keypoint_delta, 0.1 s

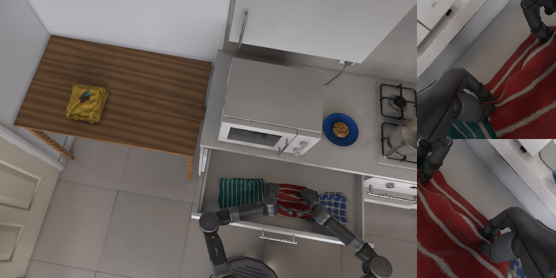R 595 1642 251, 0 100 5, -7 -5 100, 0, tips 14 38 124, 25 52 125, 7 54 126, -10 43 56, -22 42 51. L 422 1640 279, 1 100 5, -38 5 -92, 0, tips 17 -39 125, 22 -53 126, 8 -50 126, -13 -47 122, -27 -49 110. Base. Camera 2441, 5 94 34, 100 -5 0

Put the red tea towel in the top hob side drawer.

R499501499502500501501500501t506539479i494482490m498480488r500500500l500500500 L499502500500500501500500501t503462478i496526487m496512493l500500500 B500500500
